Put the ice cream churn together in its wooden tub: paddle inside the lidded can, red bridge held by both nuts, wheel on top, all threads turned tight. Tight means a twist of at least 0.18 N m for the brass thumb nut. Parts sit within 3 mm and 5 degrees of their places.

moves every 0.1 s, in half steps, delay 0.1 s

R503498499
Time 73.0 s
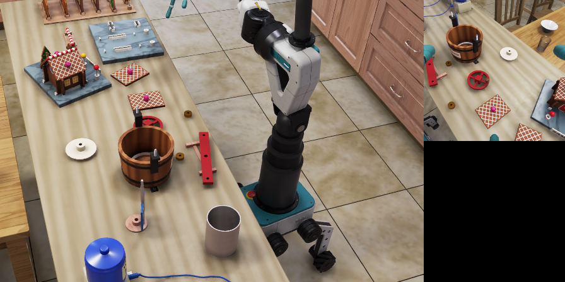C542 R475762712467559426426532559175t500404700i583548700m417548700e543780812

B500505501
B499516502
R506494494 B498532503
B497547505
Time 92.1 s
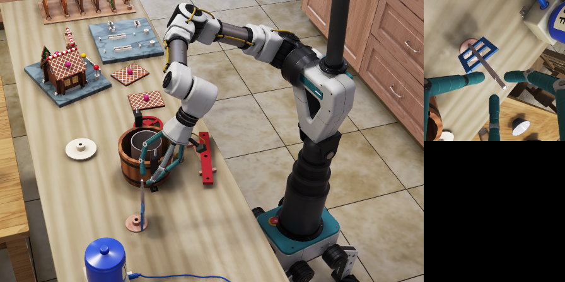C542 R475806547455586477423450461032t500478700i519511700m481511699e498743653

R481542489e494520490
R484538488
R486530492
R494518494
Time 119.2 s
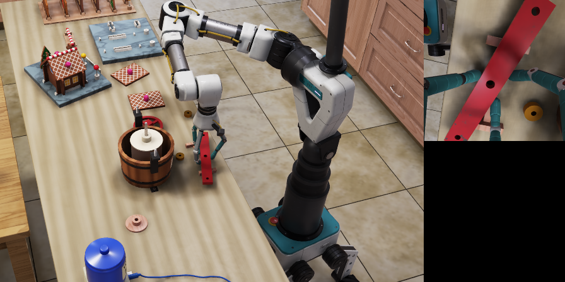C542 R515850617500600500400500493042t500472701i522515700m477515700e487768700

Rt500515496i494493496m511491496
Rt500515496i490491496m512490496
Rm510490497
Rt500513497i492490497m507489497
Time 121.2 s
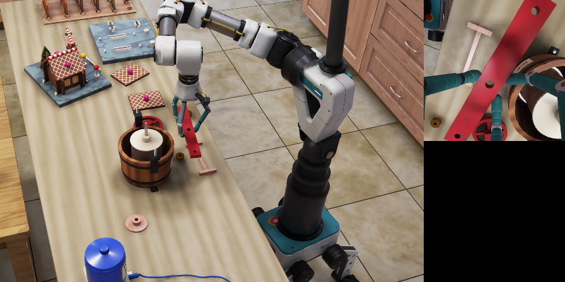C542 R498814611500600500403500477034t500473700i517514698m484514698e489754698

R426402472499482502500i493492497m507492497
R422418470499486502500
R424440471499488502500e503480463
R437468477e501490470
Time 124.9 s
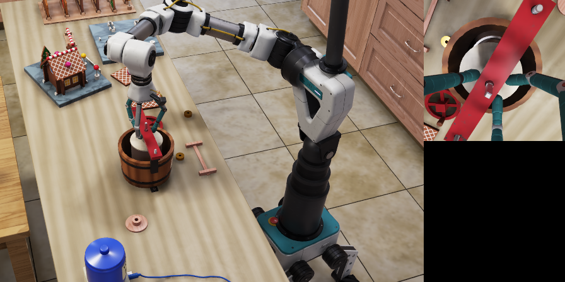C542 R467812602501600502406502466037t500470700i517515697m484515698e488756685

Rt500495500i507503501m493503501
Rt500494500i510503501m490503501
Rt500497500i510502502m491502502
Rm494500501
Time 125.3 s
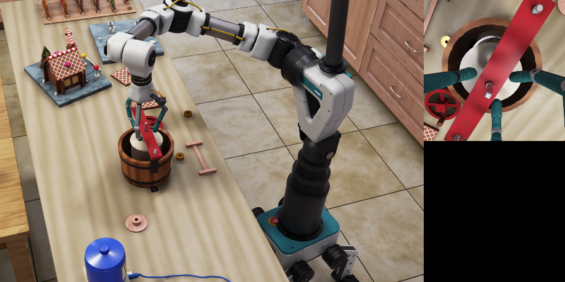C542 R467812602501600502406502466052t500465699i525517698m475518698e488756685

R503494499i503500501m497500501
R503482499m498500500
R504462500i501500500e506480501
R510438503498500503500
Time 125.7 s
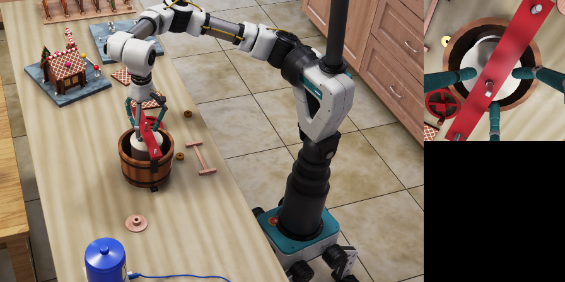C542 R466810602501600502406502465056t500465699i529518699m471518700e488755685

R520424509496500507500t500503500i498498500m502498500
R539438521488500516500t500505500i496497500m504497500
R553464531481498524500t500505500
R559488537476496532500t500505500i496498500m504497500
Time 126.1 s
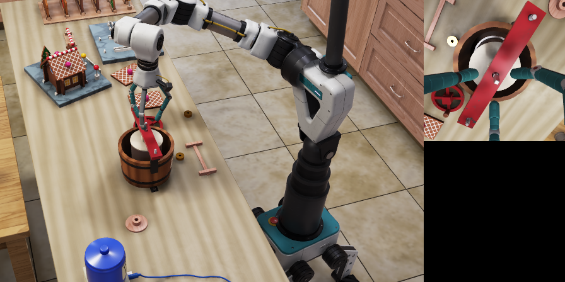C542 R470800604495600497406495465050t500469699i527516699m473516699e490750688

R558504536475496534500t500501500i499499500m501499500
R554514530475496534500t500505499i493496499m507496499
R554524530475494534500t500502500i498499500m502499500
R558534532477494535500t500503499i496498499m504498499
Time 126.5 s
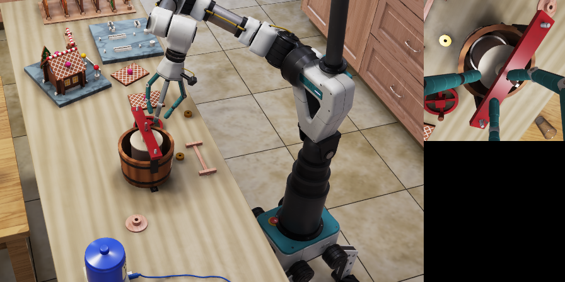C542 R478800609475595482411470466039t500474699i522513699m478513699e492751706

R561544534477492535500t500500501i501501501m499501501e525528587
R566562537480492534500e526530578
R568580538484490530500
R564598533494490518500
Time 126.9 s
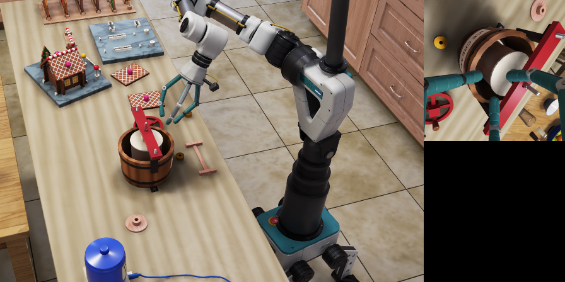C542 R487809615455584468422446468039t500474700i522513700m477513700e496755721

R554606527504490505500
R538606518516490489500
R526600511522490478500
R514590504525492473500e484528484
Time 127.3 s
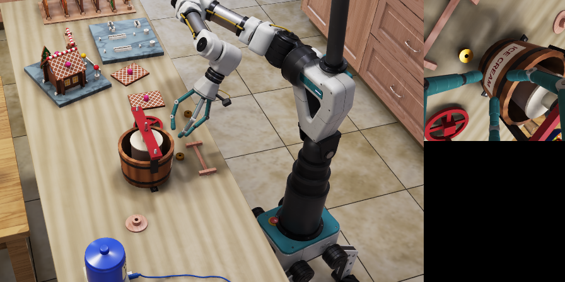C542 R496827620456584468425446462039t500474700i522513700m477513700e496762725

R505582499521494475500e486524480
R499564495515496483500
R495546492508498491500
R497526494
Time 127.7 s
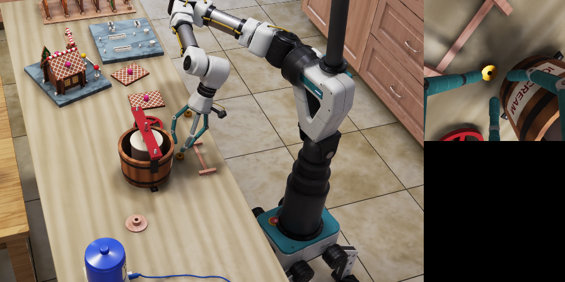C542 R497842620469592477420461453039t500474700i522513700m477513700e493766721

hold
hold
hold
R501498498503500495500
R498502496508500491500
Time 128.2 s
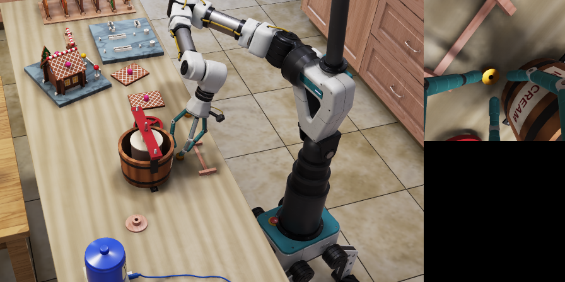C542 R496845619470593478420462453039t500474700i522513700m477513700e493768720

R492504493513500482500
R492506490520502474500
R492506490523502469500
R493508489524500468500
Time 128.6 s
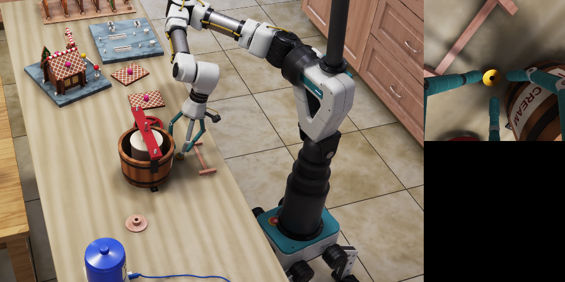C542 R496846619479596484417474451039t500474700i522513700m477513700e491768716

R495510492522500471500
R497512494519500476500
R499518497511500486500
R501524498
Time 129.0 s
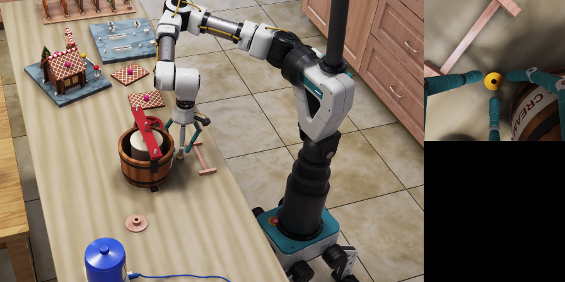C542 R495848619497600498414496449039t500474700i522513700m477513700e488769708

R502520501
hold
hold
hold
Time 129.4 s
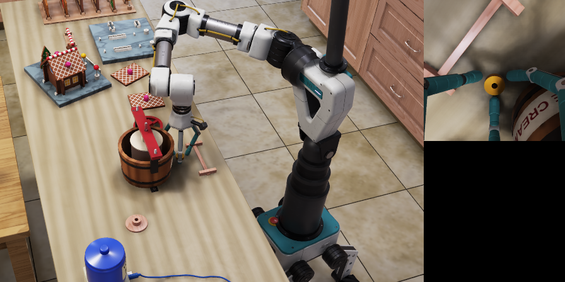C542 R495852619500600500414500449039t500474700i522513700m477513700e488771707

Rt500504500i497498500m503498500
Rt500509500i492495500m508495500
Rt500503499i496498499m504498499
Rt500508498i490494497m511494497
Rt500504499i496498499m504498499
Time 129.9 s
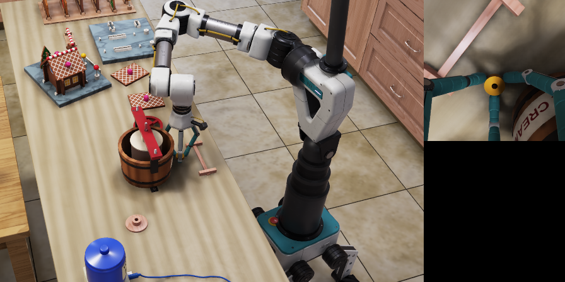C542 R495852619500600500414500449027t500481700i517510700m483510700e488771707

Rt500510498i489493497m511494497
Rt500515495i481489493m519489493
Rt500517494i478487491m522487491
hold
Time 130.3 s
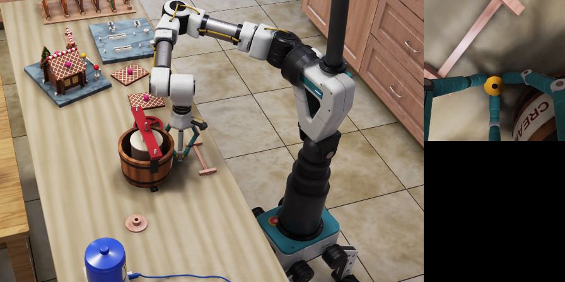C542 R495852619500600500414500449023t500483699i516509699m484510699e488771707

Rt500515495
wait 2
R504480500e502490504
R508458502e505478508
R512426503500496500500
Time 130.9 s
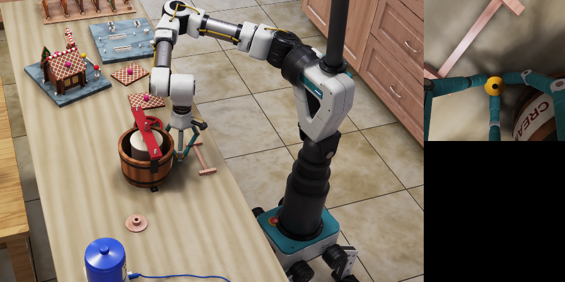C542 R495851619500600500414500449023t500483699i516509699m485510699e488771707

R515400502500494500500
R514380496500488500500
R512370488500486500500e508450491
R504368474502482501500e506444474
